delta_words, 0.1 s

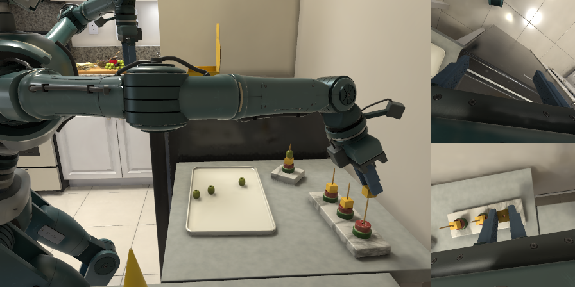R 302 293 559, 50 87 7, 13 1 -99, 19. L -286 122 1097, 0 100 0, -40 0 92, 110. Base. Camera 430, 0 35 94, 100 0 0

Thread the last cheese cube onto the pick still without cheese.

R down 17 close 2 L right 0 B500500500
